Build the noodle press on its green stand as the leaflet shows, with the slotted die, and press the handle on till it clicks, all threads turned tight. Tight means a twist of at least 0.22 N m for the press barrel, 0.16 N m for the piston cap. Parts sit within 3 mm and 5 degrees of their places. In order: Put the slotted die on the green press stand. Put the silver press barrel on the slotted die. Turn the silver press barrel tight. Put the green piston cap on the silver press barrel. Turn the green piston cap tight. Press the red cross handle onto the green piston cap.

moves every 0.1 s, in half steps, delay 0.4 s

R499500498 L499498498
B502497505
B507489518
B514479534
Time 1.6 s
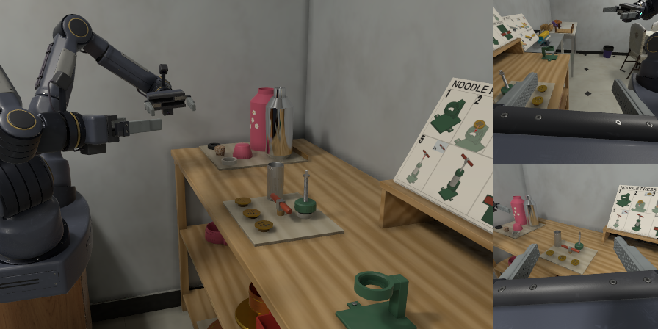C517 R449548478569507572572487432110e363495477 L446564596535513407406506465110e369511621

B520470549
B524465558
B527462564
R498498501 B529460568
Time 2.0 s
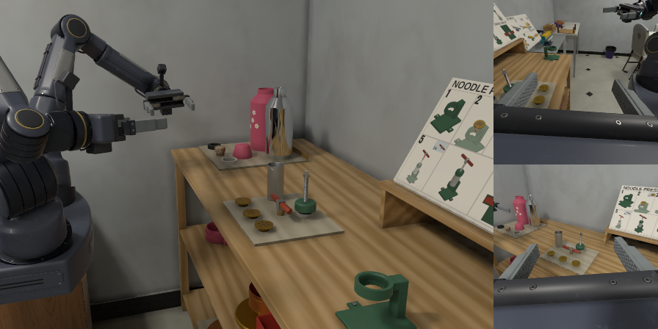C517 R455548480565507575576487436110e369495473 L445564597540512409408506460110e367511618

B527462564
B523467555
B517475543
B510485526
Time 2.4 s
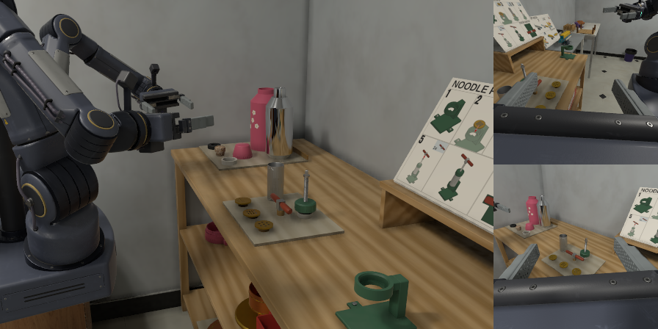C517 R476548487550507586586488451110e393495465 L445564600556513418417506444110e364511606

hold
hold
hold
hold
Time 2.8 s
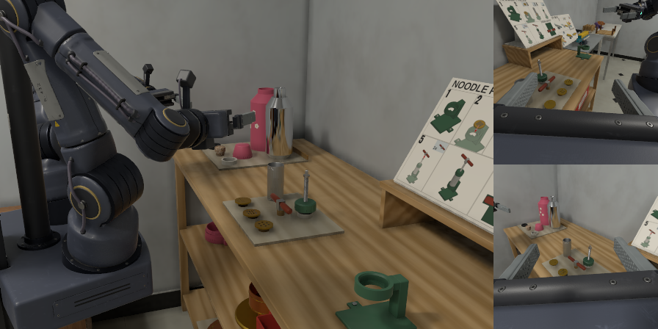C517 R490548494538507592592488463110e410495461 L444564602567513426425505434110e363511598

hold
hold
hold
hold
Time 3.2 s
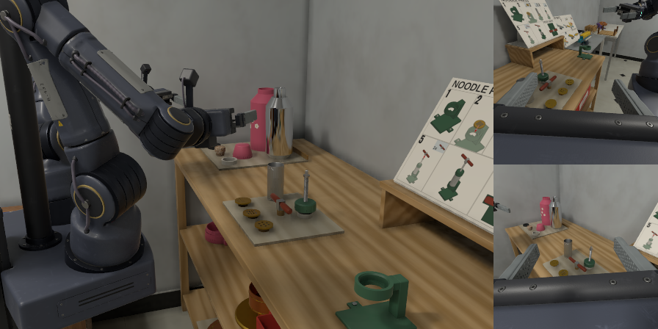C517 R490548495538507592592487463110e410495461 L444564603567513427426505433110e363511598

R502502499
R507508499498500504500
R511516501496502508500
R517524502495502512500e514498486
R522532505493502516500e522496476
R526542507491502520500e529494476
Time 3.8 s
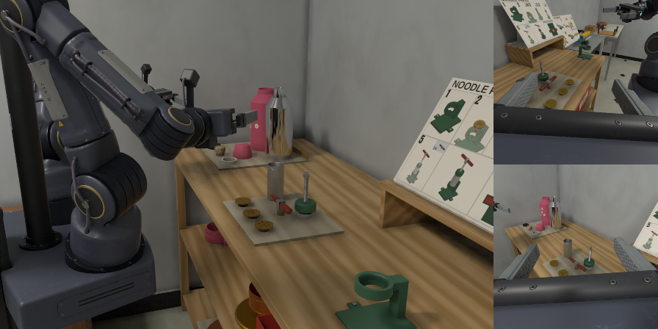C517 R490548495538507592592488463110e411495461 L444564603567513427426505433110e363511598

R530550508488504523500e536494475
R533558512486504524500e542496473
R531562513485506526500e547498472
R533568514483506527500e551498471
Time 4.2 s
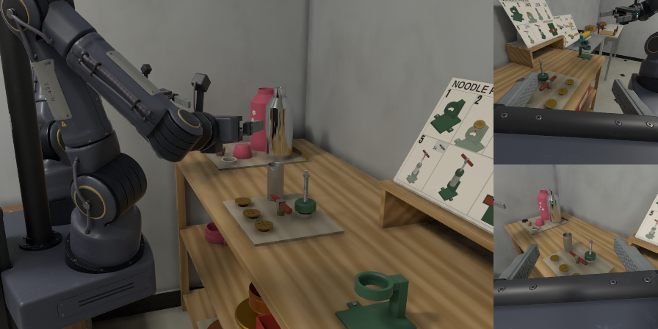C517 R495554496538516591592496462110e416494457 L444564603567513427426506433110e363511598

R534574519479506528500e561500470
R532578523478506526500e565504472
R529580525476508525500
R526582528475510523500
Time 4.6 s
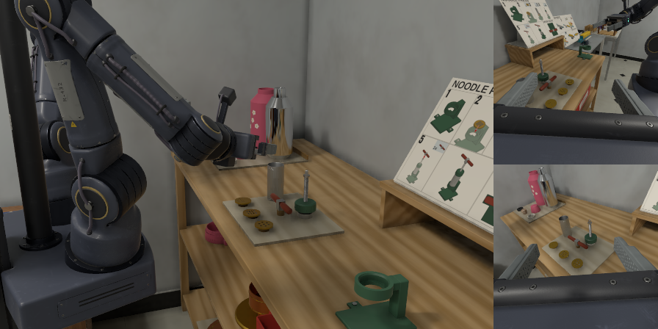C517 R502568499536532587591509459110e427494450 L444564603567513427426505433110e363511598

R526582531474510522500
R524578535474510516500
R519574539475510513500
R515568543476512512500
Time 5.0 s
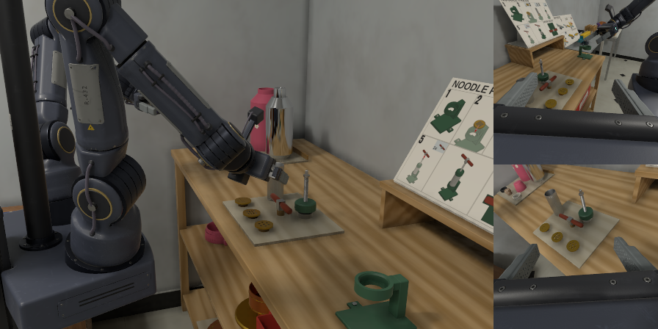C517 R509585504532553579586520452110e443495445 L444564603567513427426505433110e363511598

R513562547476514509500
R511556551478514502500
R506548555482514500500
R501540554485516497500
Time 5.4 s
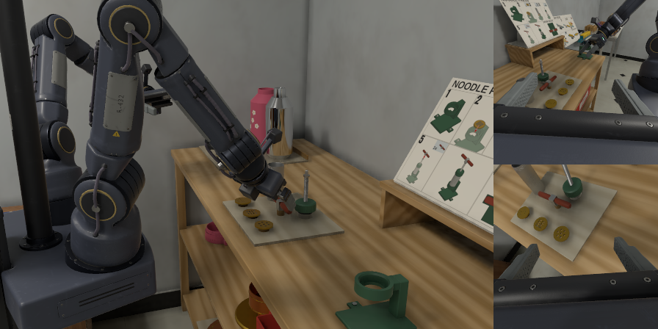C517 R514602513529570565579520442110e463500443 L444564603567513427426505433110e363511598

R496532558486516496500
R493526558489516493500
R489520559492518494500e566550554
R485512557495518491500e563554554
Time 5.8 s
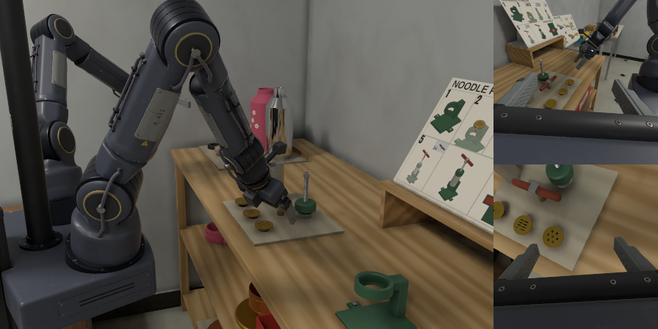C517 R516614525533580550572513432110e482509448 L444564603567513427426505433110e363511598

R480506551497518490500e555552556
R476502549499518490500e547554560
R476500543501518492500e539554559
R474496540501518492500e531552560
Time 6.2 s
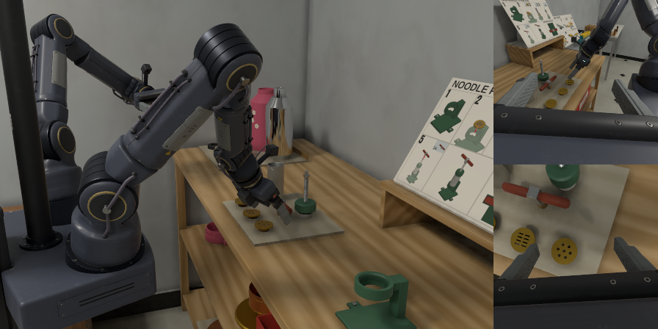C517 R515620538542582539563505422110e496520459 L444564603567513427426505433110e363511598

R471494534504518492500e525550558
R471492527504516492500e519548554
R472492523502514493500e515542550
R474492519503514495500e511540548
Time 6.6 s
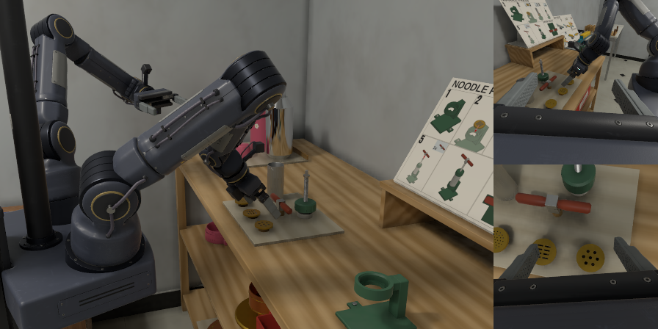C517 R509620549553579531550500414110e505531472 L444564603567513427426505433110e363511598

R477492514503514495500e509536542
R479492509503512495500e505530535
R482492507502508496500e502528530
R485494504502506496500e501520523
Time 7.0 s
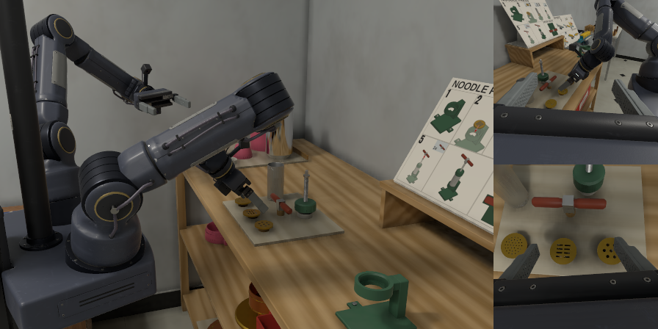C517 R503619555560576526541499409110e509540483 L444564603567513427426505433110e363511598

R490496503502506499500e500514518
R493498501502504499500e502508509
Re501506504
hold
